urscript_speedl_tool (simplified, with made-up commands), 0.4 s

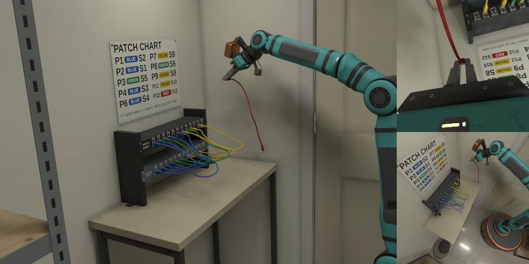R 117 178 1772, -66 64 40, -52 0 -85, 13. Camera 599, -1 23 97, 100 6 0

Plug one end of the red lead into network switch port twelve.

speedl(in_tool([-0.036, -0.074, 0.057, -0.01, 0.00, 0.00]), a=5)
rq_move(255)
